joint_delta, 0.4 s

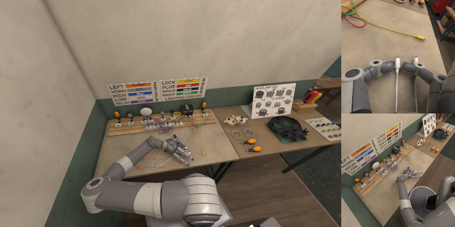R joints -66 101 -60 114 -123 -51 4, 421 -182 15, -21 -84 -49, -98 15 16, 16, tips 0 -21 158, 30 125 157, 0 19 160, -30 125 157. Torso joints 867. Base. Camera 14 123 889, 64 -29 -71, -41 -91 0

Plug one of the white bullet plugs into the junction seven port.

R504501507494495505507489t500505500i500500500m500495500r500500500 T501 B500500500
